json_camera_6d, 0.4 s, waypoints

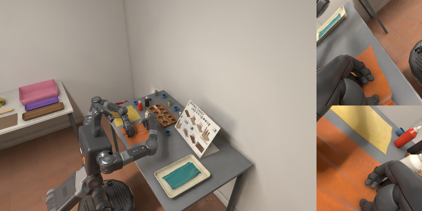R -110 208 1892, 3 81 59, -49 -50 72, 29, tips 15 27 124, 21 71 125, 4 71 125, -13 68 122, -27 70 109. L -270 263 1822, 3 82 57, -49 -49 72, 29, tips 15 -25 124, 21 -68 125, 4 -69 125, -13 -67 122, -28 -69 109. Base. Camera 1281, -2 -81 -58
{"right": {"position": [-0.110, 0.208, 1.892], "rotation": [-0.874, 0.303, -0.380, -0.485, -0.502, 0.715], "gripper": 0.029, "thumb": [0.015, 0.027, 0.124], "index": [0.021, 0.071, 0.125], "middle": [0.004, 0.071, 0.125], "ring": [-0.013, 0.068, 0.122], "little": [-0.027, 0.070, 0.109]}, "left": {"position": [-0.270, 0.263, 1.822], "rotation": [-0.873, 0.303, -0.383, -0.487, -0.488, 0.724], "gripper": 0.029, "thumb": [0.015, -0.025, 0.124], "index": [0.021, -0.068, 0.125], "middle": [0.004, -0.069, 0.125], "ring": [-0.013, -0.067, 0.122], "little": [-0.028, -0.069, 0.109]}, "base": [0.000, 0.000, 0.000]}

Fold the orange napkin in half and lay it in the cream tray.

{"right": {"position": [-0.109, 0.212, 1.893], "rotation": [-0.874, 0.300, -0.382, -0.485, -0.499, 0.718], "gripper": 0.014, "thumb": [0.016, 0.033, 0.123], "index": [0.021, 0.067, 0.125], "middle": [0.004, 0.068, 0.124], "ring": [-0.013, 0.068, 0.122], "little": [-0.027, 0.070, 0.109]}, "left": {"position": [-0.270, 0.265, 1.823], "rotation": [-0.873, 0.301, -0.385, -0.488, -0.487, 0.725], "gripper": 0.014, "thumb": [0.016, -0.031, 0.123], "index": [0.021, -0.065, 0.125], "middle": [0.004, -0.067, 0.125], "ring": [-0.013, -0.066, 0.122], "little": [-0.028, -0.068, 0.109]}, "base": [0.000, 0.000, 0.000]}
